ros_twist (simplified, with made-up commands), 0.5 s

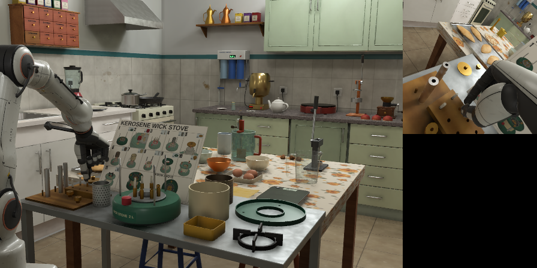R 692 -11 75, 1 0 -100, 100 -2 1, 0, tips 21 55 176, 23 77 178, 9 61 102, -14 57 90, -30 56 82. Base. Camera -844 -562 483, 99 8 -15, 8 -100 1

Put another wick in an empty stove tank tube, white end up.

twist: {linear: {x: -0.084, y: -0.103, z: 0.126}, angular: {x: 0.00, y: -0.01, z: -0.10}}
gripper: {position: 0.000}
thumb: {thumb_x: 0.001, thumb_y: 0.002, thumb_z: 0.000}
index: {index_x: 0.001, index_y: -0.003, index_z: -0.001}
middle: {middle_x: 0.000, middle_y: 0.001, middle_z: -0.014}
ring: {ring_x: -0.002, ring_y: 0.002, ring_z: -0.015}
little: {little_x: 0.000, little_y: 0.004, little_z: -0.012}
cmd_vel: {linear: {x: 0.000, y: 0.000}, angular: {z: 0.000}}
